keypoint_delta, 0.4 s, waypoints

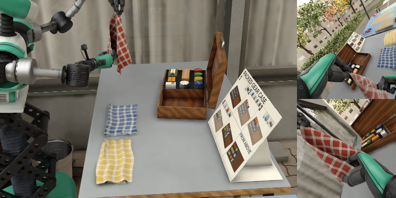R -235 684 1878, 9 3 100, 100 -1 -9, 21, tips 15 29 124, 24 64 125, 6 66 125, -10 40 66, -21 39 60. L -170 468 1886, 22 95 -21, -70 30 64, 0, tips 12 -41 125, 24 -47 125, 6 -51 126, -10 -43 56, -22 -42 51. Base. Camera 1702, -1 46 89, 100 3 0

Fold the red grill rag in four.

R504501500511500498487500500t500506500i500492500m500493500r500500500l500501500 L500500500t504483494i498506497m499508496r500500500l500500500 B500500500
